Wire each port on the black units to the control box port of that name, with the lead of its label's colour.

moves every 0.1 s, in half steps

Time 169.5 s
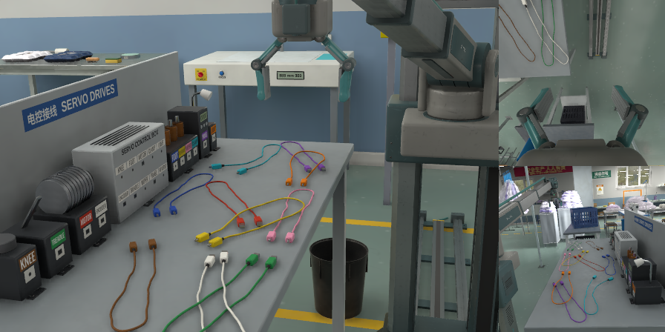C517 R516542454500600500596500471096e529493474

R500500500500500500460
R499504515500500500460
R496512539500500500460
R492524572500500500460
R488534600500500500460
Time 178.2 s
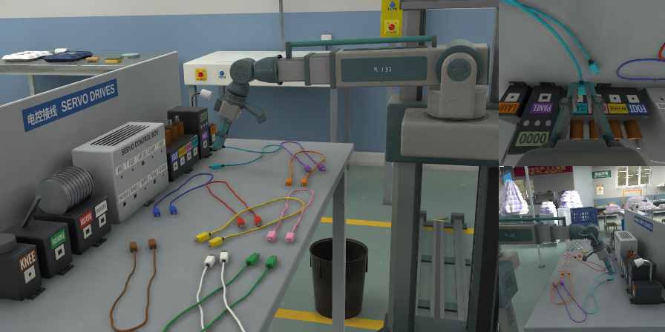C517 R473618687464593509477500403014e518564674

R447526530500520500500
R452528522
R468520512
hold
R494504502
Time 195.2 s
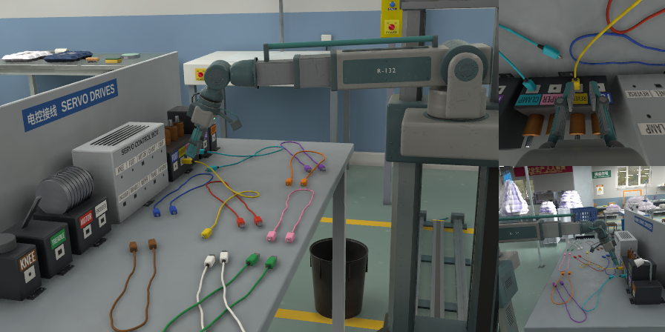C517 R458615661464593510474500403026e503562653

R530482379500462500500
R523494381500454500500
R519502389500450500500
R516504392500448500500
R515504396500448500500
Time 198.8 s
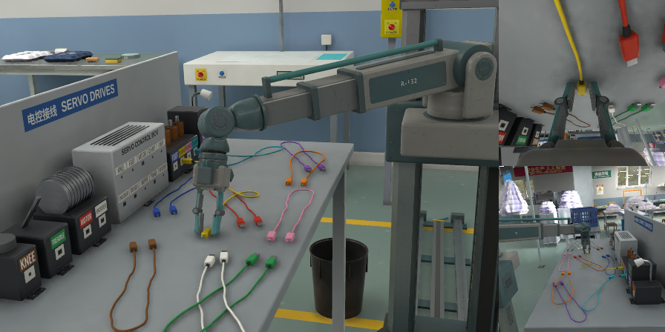C517 R472631559489593464595500469026e502575588

R500500500500500500474
hold
hold
hold
hold
hold
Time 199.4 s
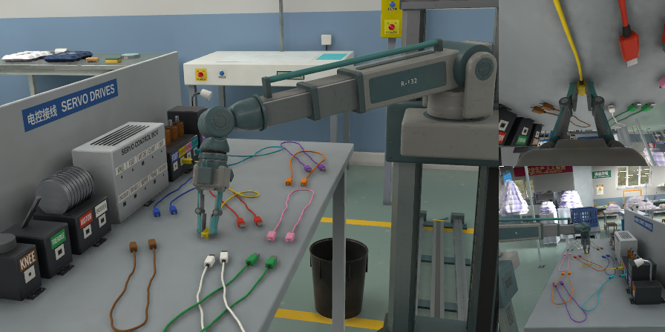C517 R472631559489593464595500469014e502575588

hold
hold
R500480500
R500456500500502500500
R500422500500508500500
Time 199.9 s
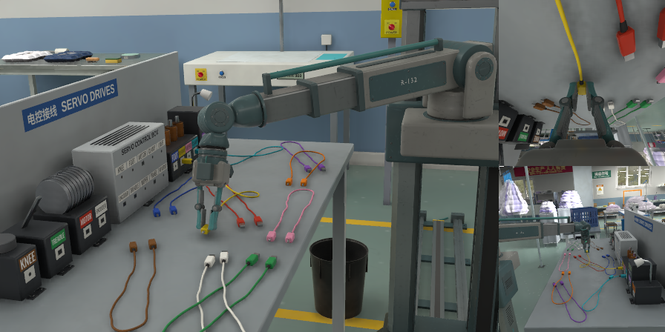C517 R472629559489593464595500469014e502573588

R501400502500516500500
R500388513500528500500
R498392526500538500500
R493410544500544500500
R487430559500546500500
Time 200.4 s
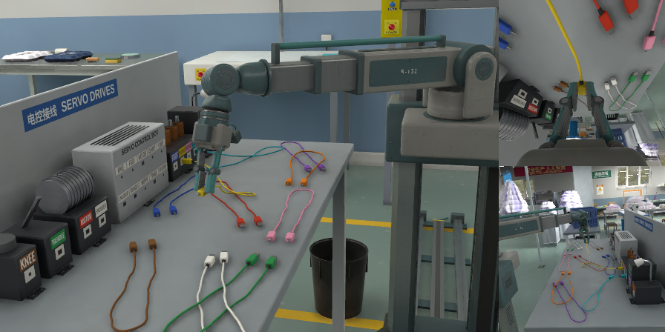C517 R472607563481593468586500449014e505556590

R485456572500548500500
R484474581500548500500
R483490585500550500500
R482500588500550500500
R482506586501550502500
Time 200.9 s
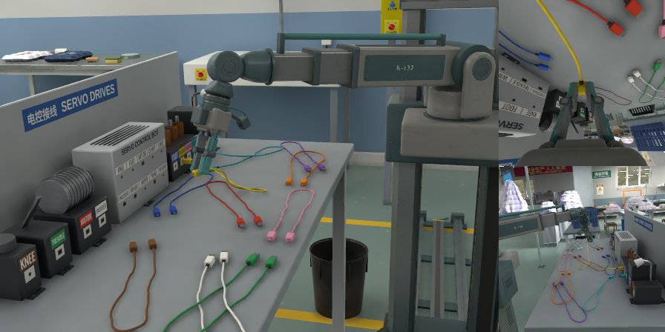C517 R469602578473593475567499426014e508551600

R480508588501548502500
R482508588500548500500
R480506588500548500500
R482506588500550500500
R482506588502550499500
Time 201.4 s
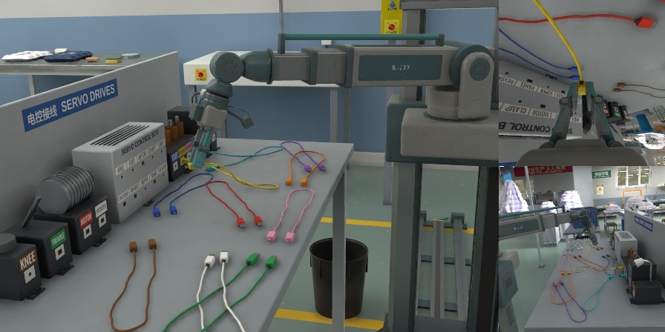C517 R465604596465593485538499408014e509553610

R482508588502550499500
R480508588502548499500
R480506586500548500500
R480506588500548500500
R478510589501550502500
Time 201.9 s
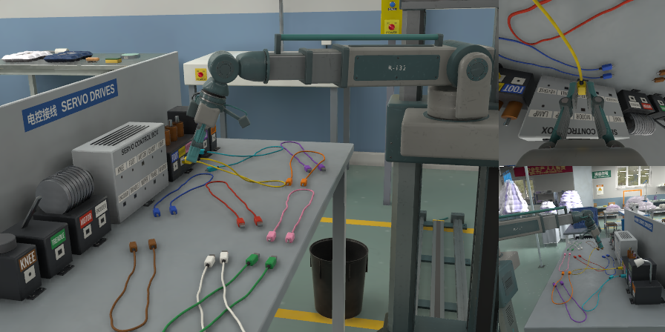C517 R461605615463593499502499400014e507554618

R474518588503548501500
R466534589502546499500
R457550588502540499500
R452564572500530500500
R452570553500518500500
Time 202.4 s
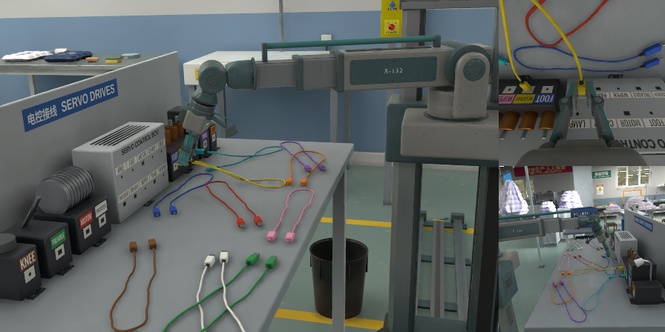C517 R454614632464593510474500403014e500560627

R460566532500510500500
R468556517
R480536509
hold
R496506501
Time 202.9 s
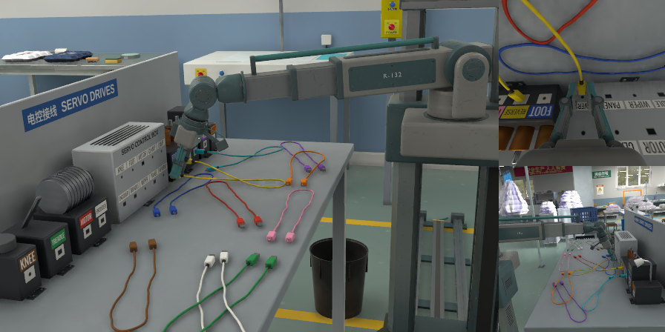C517 R448622635464593511471500404014e494568630

R500502500
hold
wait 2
R496500501
R492500502
R489500504
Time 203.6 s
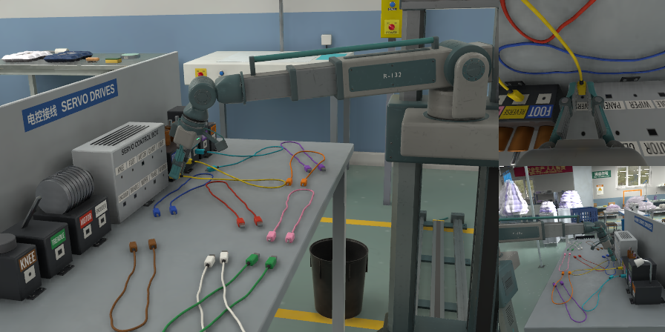C517 R448623635464593511471500404014e493568630

R487500504
R485500505
R485500505
R484500503
R484500503
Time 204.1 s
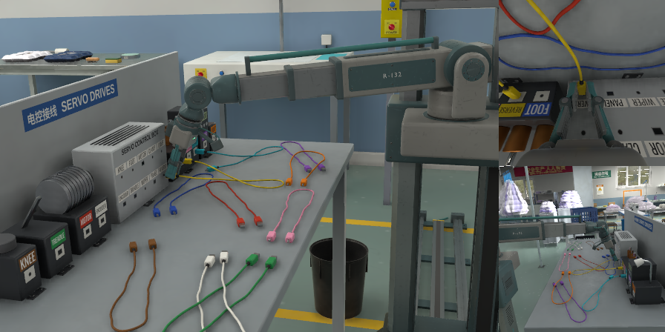C517 R445623636465593511471500404014e490568631

R484500503
R483500506501500502500
R478500505501500504500
hold
R484500503
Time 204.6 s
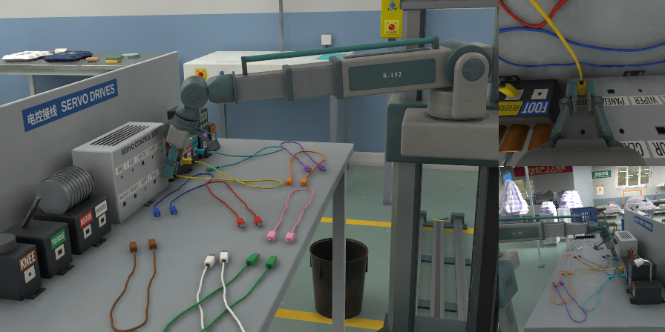C517 R443623636465593511471500404014e488568631

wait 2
R494500502
R500500500501500502500
R502500499
hold
R502500499
hold
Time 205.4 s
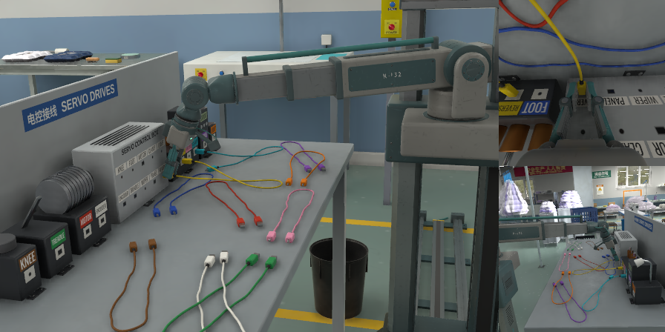C517 R443623636464593511471500404014e489568631

hold
hold
R502500499500500500512
hold
hold
hold
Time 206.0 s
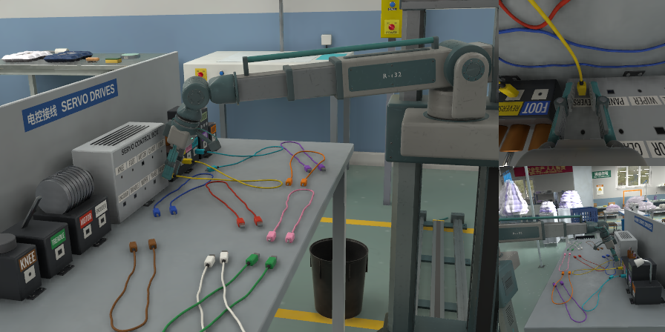C517 R444623636464593511471500404026e489569631

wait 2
R511478494500500500506
R522458484500498500500
R527448468500486500500
R523452453502472499500
R511468450502460499500
